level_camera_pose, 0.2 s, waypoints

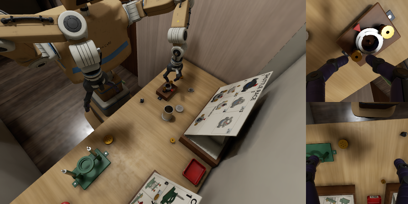R -178 547 351, 0 100 0, 72 0 69, 126, tips 0 -74 146, 0 74 147. L 160 736 629, -1 100 0, -98 -1 -18, 29, tips 0 23 146, 0 -23 147. Base. Camera 832, 5 85 53, 100 -6 0
R455637338500600500572500569126t500500500i500500500 L540684407499600500402499482029t500500500i500500500 B500500500

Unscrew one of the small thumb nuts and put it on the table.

L540687407500600500401500484030i500499500
